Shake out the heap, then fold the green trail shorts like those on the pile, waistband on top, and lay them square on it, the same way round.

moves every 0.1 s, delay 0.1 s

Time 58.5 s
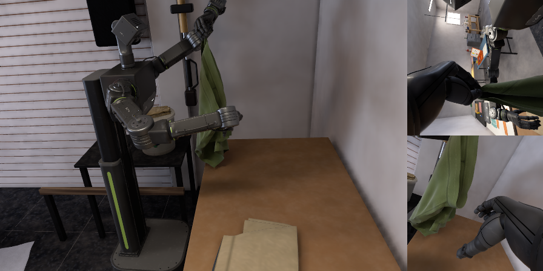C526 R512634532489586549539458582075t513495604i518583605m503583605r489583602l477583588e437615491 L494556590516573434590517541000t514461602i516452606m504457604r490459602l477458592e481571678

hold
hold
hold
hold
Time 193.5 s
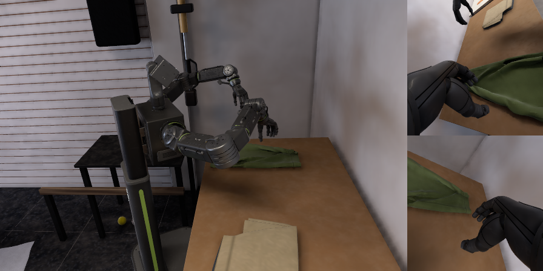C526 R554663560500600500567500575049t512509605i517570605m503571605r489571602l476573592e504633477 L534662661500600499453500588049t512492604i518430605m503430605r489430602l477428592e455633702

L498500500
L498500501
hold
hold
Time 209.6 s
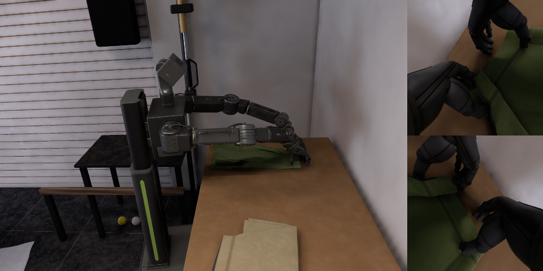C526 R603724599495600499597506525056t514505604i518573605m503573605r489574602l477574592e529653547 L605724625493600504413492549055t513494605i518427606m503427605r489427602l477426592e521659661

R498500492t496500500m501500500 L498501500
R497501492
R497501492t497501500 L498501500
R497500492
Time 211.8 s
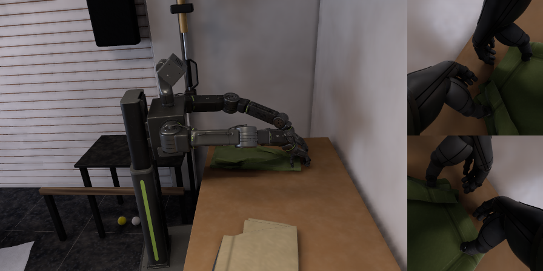C526 R603723595501600500597499525055t512505604i518573605m503573605r489574602l477574592e529652540 L606721617501600500413501549055t513495605i518427606m503427605r489427602l477426592e521658661

Rt499503501
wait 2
L499500500
L499501500
Rt500503500
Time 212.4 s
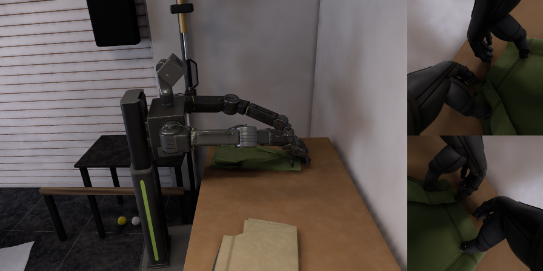C526 R603723595501600500597499525055t512506605i518573605m503573605r489574602l477574592e529651539 L606723616501600500413501549055t513495605i518427606m503427605r489427602l477426592e521659661

L498501500
L498501500
Lt500500499
L499502500
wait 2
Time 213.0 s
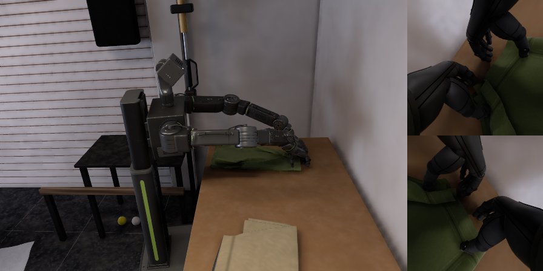C526 R603723595501600500597499525054t512506605i518573605m503573605r489574602l477574592e529651539 L606723616501600500413501549055t512494604i518427606m503427605r489427602l477426592e521659661

Rt500502499
Lt500500501
hold
L498501500
hold
R499500500500500499500
Rt499502501 Lt501500500
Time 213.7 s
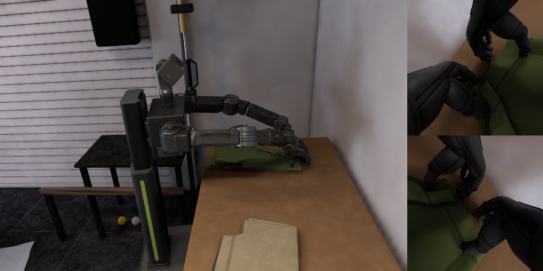C526 R603723595501600500597499525055t513506604i518573605m503573605r489574602l477574592e529652539 L606723616501600500413501549055t512495604i518427606m503427605r489427602l477426592e521659660

hold
hold
R499501497 L499502500
R499501495
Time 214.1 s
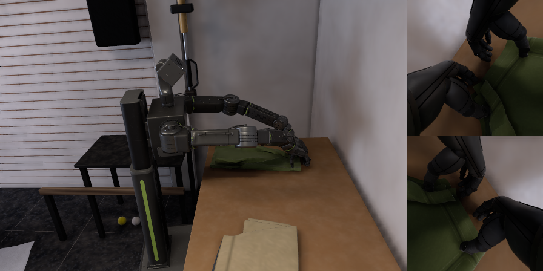C526 R603723595502600500597498525055t513506605i518573605m503573605r489574602l477574592e529651539 L606723616500600500413501549055t512494604i518427606m503427605r489427602l477426592e521659660

R498501493
R498501493
R498501492e499506492
R498501492t496500500e499509491
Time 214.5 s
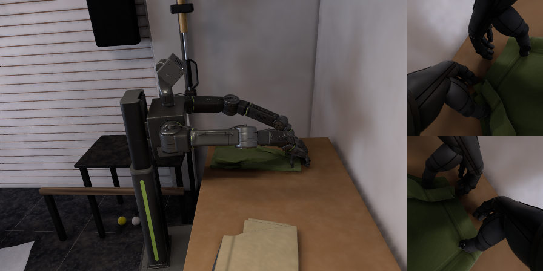C526 R602723594502600500597498525053t516508605i518573605m503573605r489574602l477574592e529651538 L606723616500600500413501549055t513494604i518427606m503427605r489427602l477426592e521660660

R498501491t495499499e499508491
R498501492t494498499e499505493
R498501492e499502494
R498501492t494497500e500500496
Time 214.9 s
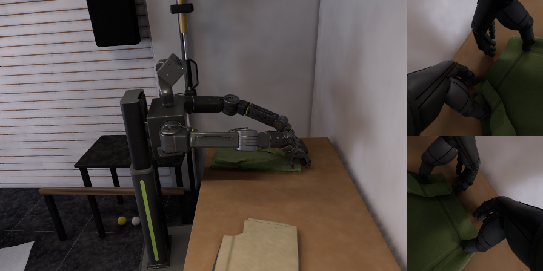C526 R602723591502600500597498525053t514508604i518573605m503573605r489574602l477574592e529653535 L606723616500600500413500549055t513495604i518427606m503427605r489427602l477426592e521659660

R498501492
R498501492t495497500
R498501492
R498501492t495497500 Lt500500501
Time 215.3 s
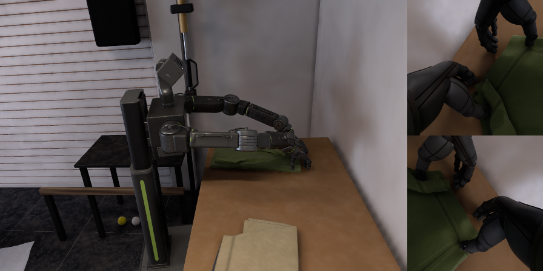C526 R602723589502600500597498525053t513507605i518573605m503573605r489574602l477574592e529652533 L606723616500600500413501549055t513495604i518427606m503427605r489427602l477426592e521659660

R498501492
R498502492t495496499
Rt496497499 L499503500t499500500
hold
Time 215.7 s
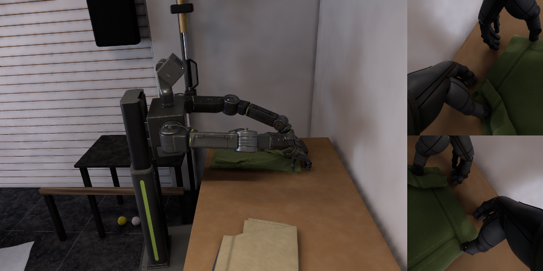C526 R602724586502600500597498525056t510504604i518573605m503573605r489574602l477574592e529652531 L606723616500600500413500549055t513494605i518427606m503427605r489427602l477426592e521659660

Rt500499500 L498502501
R499499500t501500500 L498502501t499499500
Rt502501500
Rt503501500
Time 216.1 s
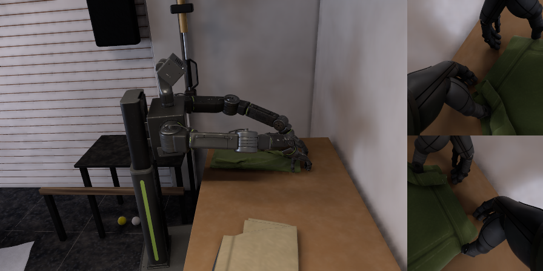C526 R602724586502600500597498525057t509503604i518573605m503573605r489574602l477574592e529652530 L606723616500600500413500549055t513495605i518427606m503427605r489427602l477426592e521659660

Rt503501501 Lt499499499
Rt503501501
R500500501t502502501
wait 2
Rt501501500 L499502501
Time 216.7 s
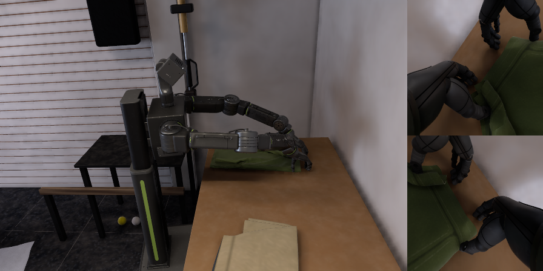C526 R602724586502600500597498525055t512505605i518573605m503573605r489574602l477574592e529652530 L606723616500600500413500549055t513495604i518427606m503427605r489427602l477426592e521659660

Lt499499501
hold
R499496501
R500489501500500501500t502501499 L498502501500500500500
R500484501499500502500 Lt499498500
